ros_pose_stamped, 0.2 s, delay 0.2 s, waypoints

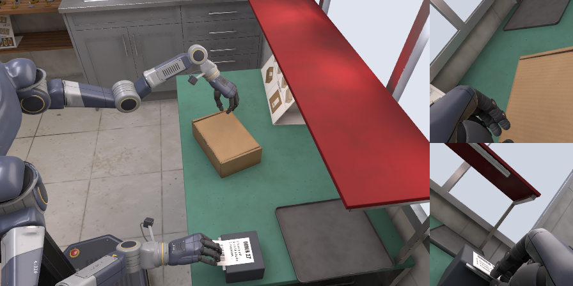R 516 -353 89, 73 -14 -67, 66 -12 75, 0, tips 15 38 124, 21 51 126, 4 52 124, -13 49 122, -27 49 109. L 718 170 143, 0 0 -100, -76 65 0, 12, tips 15 -33 124, 21 -61 125, 4 -60 125, -13 -61 122, -28 -63 109. Base. Camera 397 -779 982, 20 67 -72, 96 -29 -1
right_pose: {position: {x: 0.5157, y: -0.3532, z: 0.0895}, orientation: {x: 0.700, y: 0.585, z: 0.260, w: 0.316}}
right_gripper: {position: 0.0000}
right_thumb: {thumb_x: 0.0151, thumb_y: 0.0381, thumb_z: 0.1235}
right_index: {index_x: 0.0207, index_y: 0.0510, index_z: 0.1258}
right_middle: {middle_x: 0.0039, middle_y: 0.0519, middle_z: 0.1242}
right_ring: {ring_x: -0.0126, ring_y: 0.0494, ring_z: 0.1223}
right_little: {little_x: -0.0272, little_y: 0.0487, little_z: 0.1095}
left_pose: {position: {x: 0.7182, y: 0.1699, z: 0.1434}, orientation: {x: -0.417, y: 0.909, z: 0.000, w: 0.002}}
left_gripper: {position: 0.0120}
left_thumb: {thumb_x: 0.0153, thumb_y: -0.0335, thumb_z: 0.1244}
left_index: {index_x: 0.0211, index_y: -0.0606, index_z: 0.1253}
left_middle: {middle_x: 0.0038, middle_y: -0.0603, middle_z: 0.1252}
left_ring: {ring_x: -0.0128, ring_y: -0.0614, ring_z: 0.1218}
left_little: {little_x: -0.0276, little_y: -0.0631, little_z: 0.1092}
base: {forward: 0.0000, left: 0.0000, turn_left: 0.000}

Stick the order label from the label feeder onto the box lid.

right_pose: {position: {x: 0.5215, y: -0.3541, z: 0.1346}, orientation: {x: 0.700, y: 0.588, z: 0.260, w: 0.312}}
right_thumb: {thumb_x: 0.0162, thumb_y: 0.0491, thumb_z: 0.1202}
right_index: {index_x: 0.0198, index_y: 0.0410, index_z: 0.1218}
right_middle: {middle_x: 0.0040, middle_y: 0.0516, middle_z: 0.1241}
right_ring: {ring_x: -0.0122, ring_y: 0.0462, ring_z: 0.1214}
right_little: {little_x: -0.0273, little_y: 0.0495, little_z: 0.1091}
left_pose: {position: {x: 0.7190, y: 0.1700, z: 0.1429}, orientation: {x: -0.419, y: 0.908, z: -0.002, w: 0.001}}
left_gripper: {position: 0.0118}
left_thumb: {thumb_x: 0.0153, thumb_y: -0.0333, thumb_z: 0.1245}
left_index: {index_x: 0.0211, index_y: -0.0601, index_z: 0.1254}
left_middle: {middle_x: 0.0039, middle_y: -0.0603, middle_z: 0.1254}
left_ring: {ring_x: -0.0128, ring_y: -0.0607, ring_z: 0.1211}
left_little: {little_x: -0.0276, little_y: -0.0637, little_z: 0.1091}
base: {forward: 0.0005, left: 0.0003, turn_left: 0.001}
